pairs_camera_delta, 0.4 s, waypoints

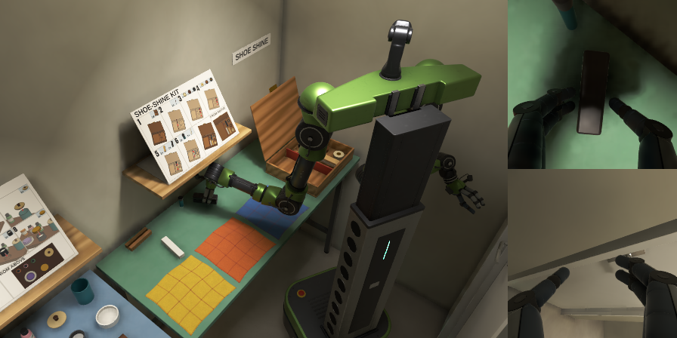R 949 165 1743, 51 75 -42, -12 -42 -90, 66, tips 0 -42 145, 12 41 147, -12 41 146. L -218 129 1933, -26 71 65, 11 -65 75, 48, tips 0 33 145, 12 -32 147, -12 -32 147. Base. Camera 2240, 0 -75 -66

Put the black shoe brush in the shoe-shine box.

R: position x=+0 y=+0 z=+0 thumb thumb_x=+0 thumb_y=-1 thumb_z=+0 index index_x=+0 index_y=+0 index_z=+0 middle middle_x=+0 middle_y=+0 middle_z=+0 | L: position x=+0 y=+0 z=+0 grip=-15 thumb thumb_x=+0 thumb_y=-8 thumb_z=+0 index index_x=+0 index_y=+7 index_z=+0 middle middle_x=+0 middle_y=+9 middle_z=-1 | base forward=+0 left=+0 turn_left=+0.0
